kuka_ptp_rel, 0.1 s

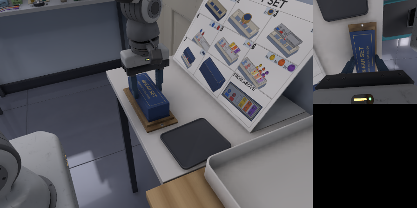R joints -21 10 127 0 43 115, 425 139 53, 0 0 -100, -100 6 0, 58. Torso joints 344. Camera 225 -323 417, 34 69 -64, 89 -46 -2

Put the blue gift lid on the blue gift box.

GRIP(65.9)
